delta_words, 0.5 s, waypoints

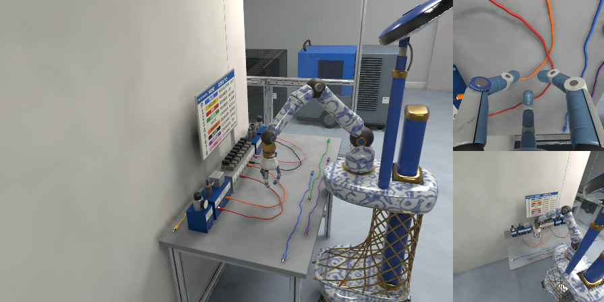R 150 984 1573, 0 100 0, 59 -1 -81, 33, tips 0 -24 147, 21 12 147, -22 12 147. Base. Camera 1928, -3 45 89, 100 7 0

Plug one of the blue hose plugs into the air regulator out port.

R right 0 tipaway 0 open 1t500500500i500500500m499500500 B501616500
